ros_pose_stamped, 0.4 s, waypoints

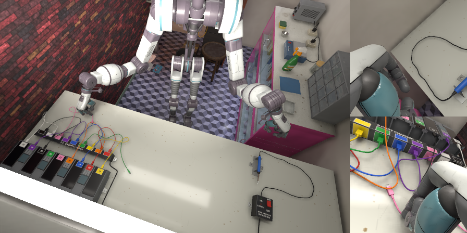R 458 -686 18, 6 8 -100, 83 -56 0, 0, tips 29 55 100, 26 60 154, 9 54 93. L 621 483 200, 0 1 -100, -50 -87 -1, 3, tips 24 -41 133, 27 -75 135, 9 -55 93. Base. Camera 1072 -109 1102, -50 2 -86, -4 100 5
right_pose: {position: {x: 0.4582, y: -0.6863, z: 0.0184}, orientation: {x: -0.882, y: -0.470, z: -0.044, w: 0.022}}
right_gripper: {position: 0.0000}
right_thumb: {thumb_x: 0.0293, thumb_y: 0.0548, thumb_z: 0.0996}
right_index: {index_x: 0.0258, index_y: 0.0600, index_z: 0.1538}
right_middle: {middle_x: 0.0087, middle_y: 0.0542, middle_z: 0.0929}
left_pose: {position: {x: 0.6206, y: 0.4833, z: 0.2004}, orientation: {x: -0.966, y: 0.258, z: 0.002, w: 0.004}}
left_gripper: {position: 0.0028}
left_thumb: {thumb_x: 0.0243, thumb_y: -0.0415, thumb_z: 0.1329}
left_index: {index_x: 0.0268, index_y: -0.0746, index_z: 0.1354}
left_middle: {middle_x: 0.0088, middle_y: -0.0547, middle_z: 0.0928}
base: {forward: 0.0000, left: 0.0000, turn_left: 0.000}

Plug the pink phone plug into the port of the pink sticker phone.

right_pose: {position: {x: 0.4525, y: -0.6893, z: 0.0173}, orientation: {x: -0.882, y: -0.469, z: -0.043, w: 0.022}}
right_thumb: {thumb_x: 0.0293, thumb_y: 0.0551, thumb_z: 0.0993}
right_index: {index_x: 0.0258, index_y: 0.0588, index_z: 0.1531}
right_middle: {middle_x: 0.0088, middle_y: 0.0539, middle_z: 0.0930}
left_pose: {position: {x: 0.6209, y: 0.4831, z: 0.2006}, orientation: {x: -0.966, y: 0.258, z: 0.002, w: 0.005}}
left_gripper: {position: 0.0026}
left_thumb: {thumb_x: 0.0243, thumb_y: -0.0419, thumb_z: 0.1336}
left_index: {index_x: 0.0266, index_y: -0.0748, index_z: 0.1359}
left_middle: {middle_x: 0.0088, middle_y: -0.0547, middle_z: 0.0936}
base: {forward: 0.0001, left: 0.0000, turn_left: 0.000}
